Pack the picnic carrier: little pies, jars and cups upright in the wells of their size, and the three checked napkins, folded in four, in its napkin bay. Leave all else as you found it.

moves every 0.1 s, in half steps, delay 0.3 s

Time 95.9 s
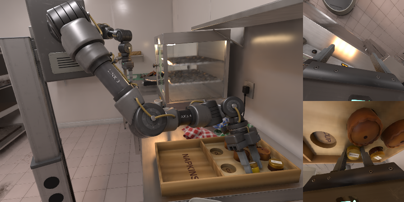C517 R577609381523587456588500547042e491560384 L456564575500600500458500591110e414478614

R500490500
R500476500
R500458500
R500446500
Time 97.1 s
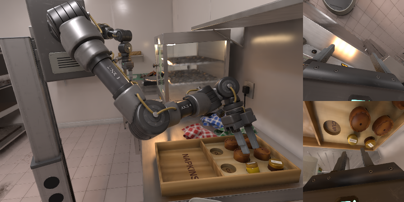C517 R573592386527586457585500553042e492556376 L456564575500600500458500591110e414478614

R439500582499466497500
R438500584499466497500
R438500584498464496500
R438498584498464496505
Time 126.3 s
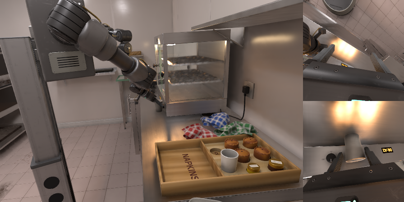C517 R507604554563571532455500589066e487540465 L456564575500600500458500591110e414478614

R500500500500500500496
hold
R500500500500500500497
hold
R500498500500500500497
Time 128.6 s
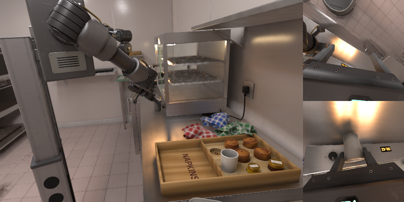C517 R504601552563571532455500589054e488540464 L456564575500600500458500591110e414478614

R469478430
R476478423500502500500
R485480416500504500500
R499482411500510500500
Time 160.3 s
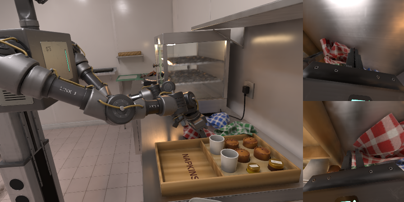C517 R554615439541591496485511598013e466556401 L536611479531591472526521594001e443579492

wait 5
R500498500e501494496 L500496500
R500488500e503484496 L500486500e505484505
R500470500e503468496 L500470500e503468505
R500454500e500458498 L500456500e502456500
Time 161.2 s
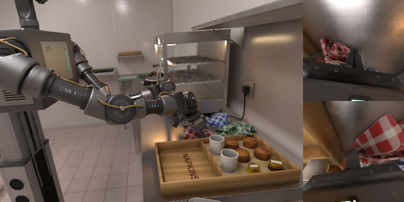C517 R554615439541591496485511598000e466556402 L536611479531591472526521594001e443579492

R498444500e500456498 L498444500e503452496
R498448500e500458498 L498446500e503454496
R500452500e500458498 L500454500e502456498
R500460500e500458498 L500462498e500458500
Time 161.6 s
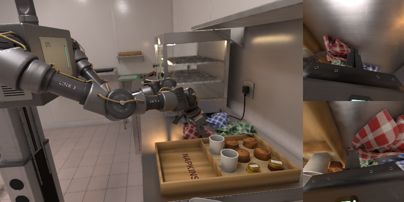C517 R554611439541591496485511598000e467550401 L536607479531591472526521594001e444574492

R500460500e500458498 L500460500e500458500
R500462500e500460500 L500460500e500458500
R500464500e500460500 L500466500e498460500
R498478500e500466502 L498478500e498468502
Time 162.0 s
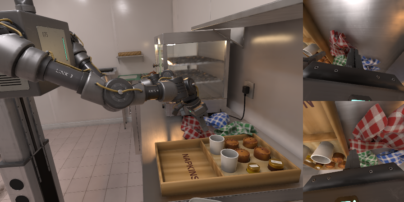C517 R554600439541591497485510598000e467542401 L536597479531591472526521594001e444565492

R500492500e500480502
hold
L502500500
hold
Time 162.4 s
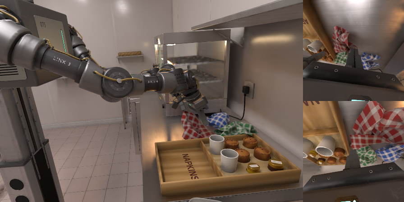C517 R554592439541591496485511598000e467533401 L536589479531591472526521594001e444557492

hold
R498498500
R498498500500500498510
R494500497503500496507 L497494504505498497500
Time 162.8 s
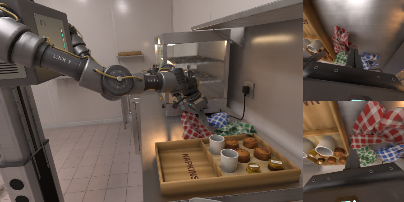C517 R554593439541591496485511598000e467533401 L536589479531591472526521594001e444556493

R488500496505498495510 L497488506511494494500
R479500491507498493500 L493480507518490489500
R474496488509498491511 L491474509523486485500
R468496487510498489500 L488472510527486484500
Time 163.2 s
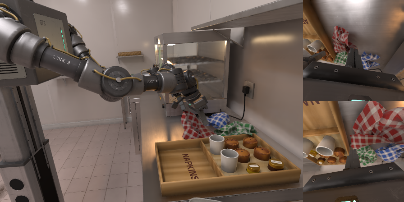C517 R553592439542590497486510598000e466534400 L536588479532591473526519595001e444557493

R467496489510498489506 L488470510527486484500
R467500489510496489500 L486466510523486483500
R463500488510494489506 L486460510517488482500
R450500484508492487500 L482448509507492481500
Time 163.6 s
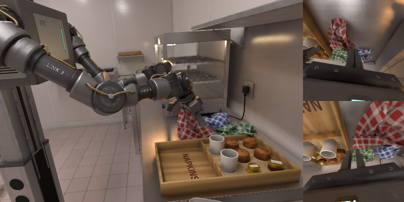C517 R548592437548588503484505599015e460545392 L535583481542590490518502598001e441561503

R440498480506490485505 L476436508499496480500
R434500482506488485500 L472428508493498479500
R434500482504488486505e445534437 L472428508493498479500
R436502482504486486500 L476428508493496481500
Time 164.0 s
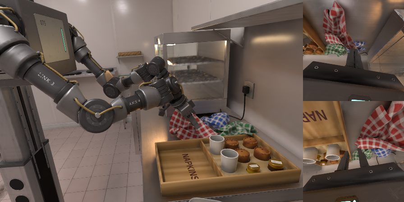C517 R542592435554584510482500598027e450555383 L532577483552585505509488599001e441562516

R438500484504486486505 L478428509491496480500
R438502484504488486500 L476428508491498480500
R436500482504488486505 L474428508493498479500
R434500482504488485500 L474428508493498479500
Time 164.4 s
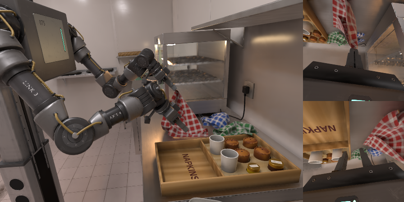C517 R526592431562576518472499596037e438563370 L526560484566575503505492600001e439563522

R436498482506488485503 L476430510493496481500
R448500486504490488500 L481442507494498485500
R463500490503492492500 L487456506496498487500
R483500495 L493478503
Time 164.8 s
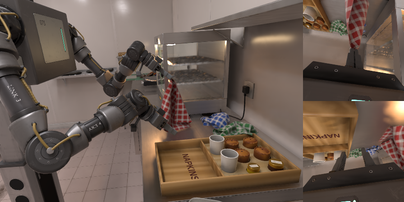C517 R513592427567569526464500593047e427565355 L521545486576565500503497600001e439562527

R494500499500498498500
hold
L500500500
hold
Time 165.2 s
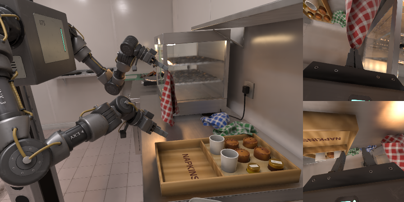C517 R505592425570564532459500591050e420565346 L518536487582557499501500600001e440561531

hold
R500500500
hold
hold
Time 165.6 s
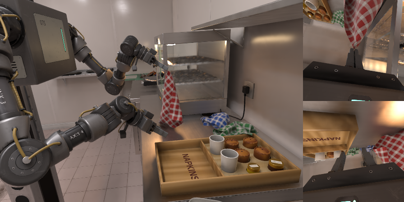C517 R505592425570564532458500591050e420565346 L518536487582558499501500600001e440561531

hold
hold
hold
hold
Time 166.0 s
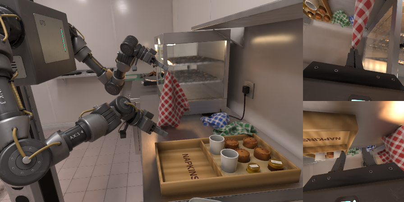C517 R505592425570564532458500591050e420565346 L518536487582558499501500600001e440561531

hold
hold
hold
hold
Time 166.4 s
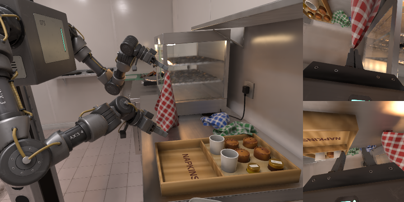C517 R505592425570564532458500591050e420565346 L518536487582558499501500600001e440561531

hold
hold
hold
hold
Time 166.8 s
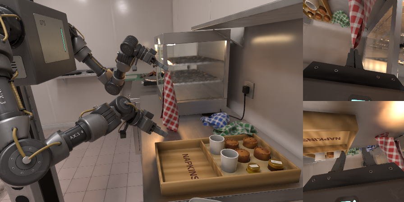C517 R505592425570564532458500591050e420565346 L518536487582558499501500600001e440561531

hold
hold
hold
hold
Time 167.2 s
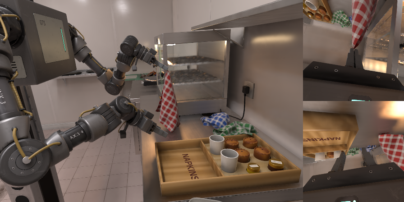C517 R505592425570564532458500591050e420565346 L518536487582558499501500600001e440561531

hold
hold
hold
hold
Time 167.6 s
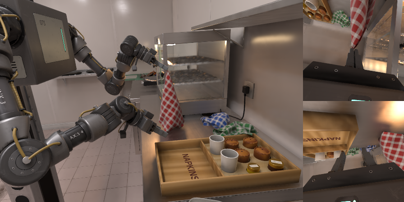C517 R505592425570564532458500591050e420565346 L518536487582558499501500600001e440561531

hold
hold
hold
hold
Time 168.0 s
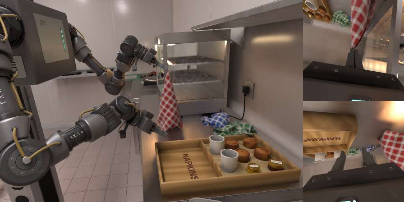C517 R505592425570564532458500591050e420565346 L518536487582558499501500600001e440561531

hold
hold
hold
hold
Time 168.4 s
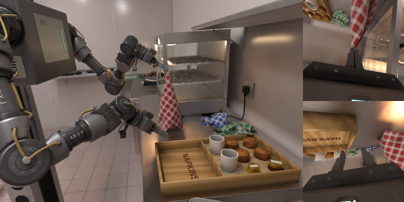C517 R505592425570564532458500591050e420565346 L518536487582558499501500600001e440561531

hold
hold
hold
hold
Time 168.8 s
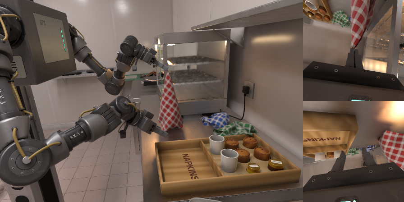C517 R505592425570564532458500591050e420565346 L518536487582558499501500600001e440561531

hold
hold
hold
hold
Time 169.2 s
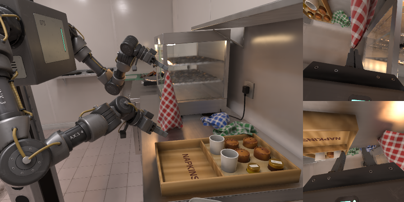C517 R505592425570564532458500591050e420565346 L518536487582558499501500600001e440561531

hold
hold
hold
hold
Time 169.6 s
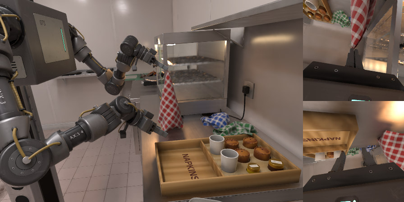C517 R505592425570564532458500591050e420565346 L518536487582558499501500600001e440561531

hold
hold
hold
hold
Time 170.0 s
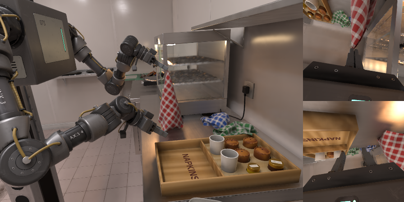C517 R505592425570564532458500591050e420565346 L518536487582558499501500600001e440561531

hold
hold
hold
hold
hold
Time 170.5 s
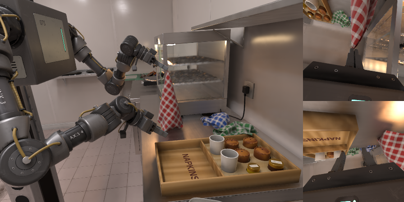C517 R505592425570564532458500591050e420565346 L518536487582558499501500600001e440561531

hold
hold
hold
hold
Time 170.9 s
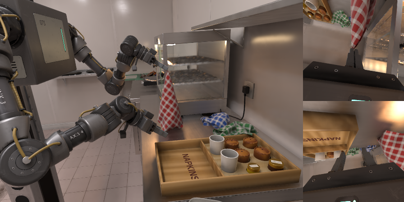C517 R505592425570564532458500591050e420565346 L518536487582558499501500600001e440561531

hold
hold
hold
hold
hold
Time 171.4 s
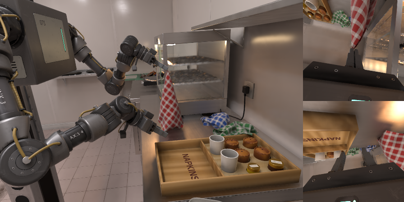C517 R505592425570564532458500591050e420565346 L518536487582558499501500600001e440561531

hold
hold
hold
hold
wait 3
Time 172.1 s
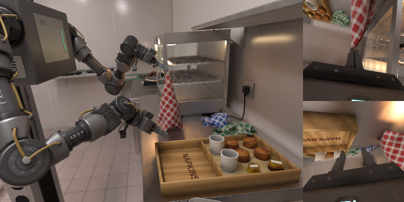C517 R505592425570564532458500591050e420565346 L518536487582558499501500600001e440561531

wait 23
R491498517
R484496540500502498496
R474494565e505516543
R465490584503504496494e518516555
R461488591503504496500e530512567
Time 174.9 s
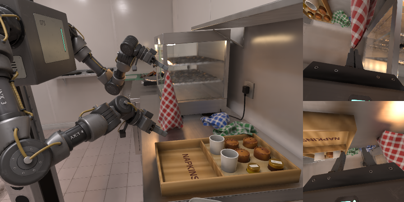C517 R504591427570564532459500591050e420565347 L518536487582558499501500600001e440561531

R461490593501504496497e540506581
R468492590501504496500e548500595
R472494591501506496500e542498604
R484496591e532498608
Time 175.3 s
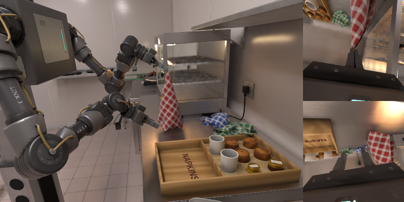C517 R497589444572562531460500592041e423568357 L518536488582558499501500600001e440561531

R494498592502504498496e518496606
R504502590502504498500e507496594
R515504587503504496500
R521506584
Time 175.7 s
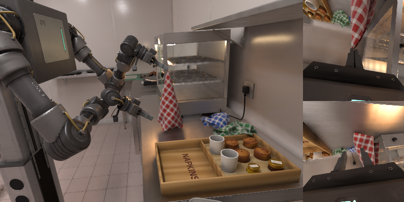C517 R492588463574560530463501593037e431568378 L518536488582558499501500600001e440560531

R522506576500502498500
R515504549e512486542
R505500519500500500497e528484504
R503500505500500500496e531484493
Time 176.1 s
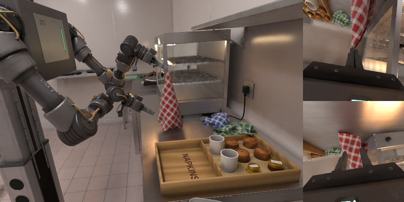C517 R495589479576558529465500594037e432567397 L518536488582558499501500600001e440560531

R511504530e515486523
R517506557502502500500e500486553
R513504549e506484541
R504500523e519484509
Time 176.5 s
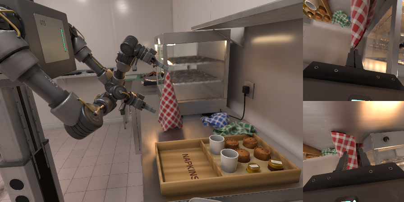C517 R497590487577558528466501594033e436564402 L518536487582558499501500600001e440561531

R503500505e523486494
R506502511500500498500e513488508
R508504524e506488523
R504502525e503490521
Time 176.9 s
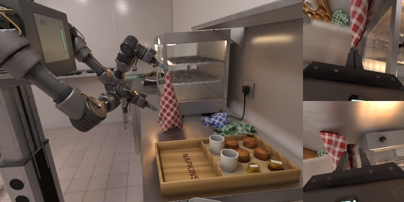C517 R499591495577558527466500594033e438561409 L518536488582558499501501600001e440560531

Re503496509
R499500504
hold
hold
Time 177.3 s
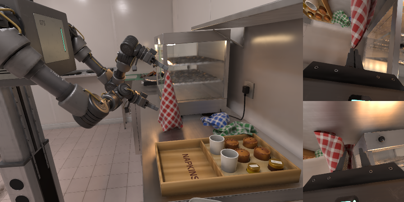C517 R501591499578557527467501594033e440558412 L518536487582558499501500600001e440561531

hold
hold
hold
hold
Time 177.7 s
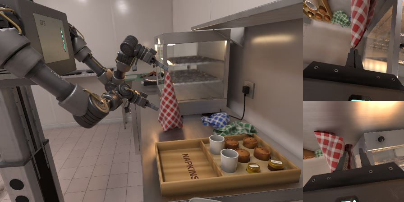C517 R501591498577557527466500594033e440558412 L518536487582558499501500600001e440561531

hold
hold
hold
hold
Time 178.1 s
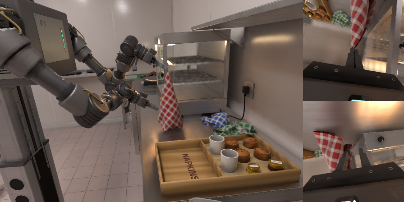C517 R501591499577557527466501594033e440558412 L518536488582558499501500600001e440561531

hold
hold
Re511494496
Re526484490
